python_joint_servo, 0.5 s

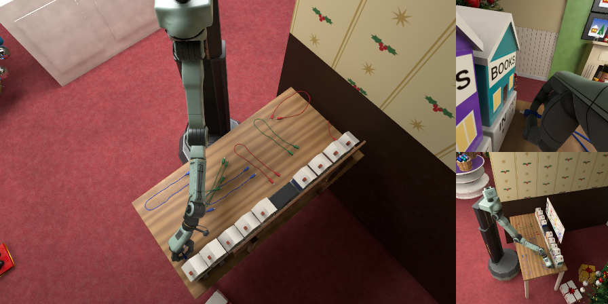R joints 1 32 52 -41 -40 86, 856 -85 27, 51 9 -85, 50 -84 21, 1, tips 22 41 129, 24 68 131, 8 55 76, -13 51 67. Torso joints 668. Base. Camera 920 181 1485, -38 -3 -92, 1 100 -4
arm.servo_j([0.022, 0.562, 0.909, -0.714, -0.691, 1.508])
arm.gripper.move(0.001)
arm.move_thumb(0.022, 0.041, 0.129)
arm.move_index(0.024, 0.068, 0.131)
arm.move_middle(0.008, 0.055, 0.076)
arm.move_ring(-0.013, 0.051, 0.067)
torso.move(0.668)
base.move(0.000, 0.000, 0.000)

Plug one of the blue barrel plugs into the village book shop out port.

arm.servo_j([0.003, 0.617, 0.822, -0.748, -0.688, 1.544])
arm.move_thumb(0.025, 0.058, 0.121)
arm.move_index(0.028, 0.052, 0.120)
arm.move_middle(0.008, 0.054, 0.076)
arm.move_ring(-0.013, 0.051, 0.068)
